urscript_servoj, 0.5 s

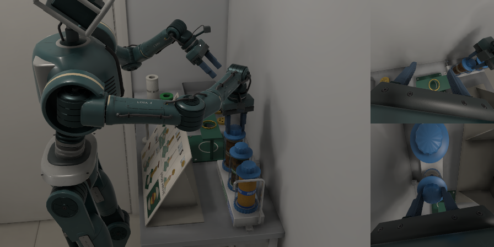R joints 82 2 -85 59 81 -90 -46, 538 23 208, 0 0 -100, -98 -22 0, 43. L joints 30 50 -12 125 -126 84 19, 497 257 326, 68 -25 -69, -34 -94 0, 77. Torso joints 484. Base. Camera 267 -1341 1070, 6 85 -52, 100 -8 -1
servoj([1.4321, 0.0300, -1.4789, 1.0300, 1.4066, -1.5732, -0.7951]) # right
rq_move(156) # right
servoj([0.5254, 0.8736, -0.2181, 2.1846, -2.1941, 1.4620, 0.3323]) # left
rq_move(77) # left
set_torso([0.484])
set_base([0.000, 0.000, 0.0000])

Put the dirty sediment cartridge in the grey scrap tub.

servoj([1.4583, 0.0266, -1.5122, 1.0241, 1.4346, -1.5710, -1.9890]) # right
rq_move(181) # right
servoj([0.5275, 0.8728, -0.2195, 2.1830, -2.1941, 1.4627, 0.3318]) # left
set_base([0.000, 0.000, -0.0001])
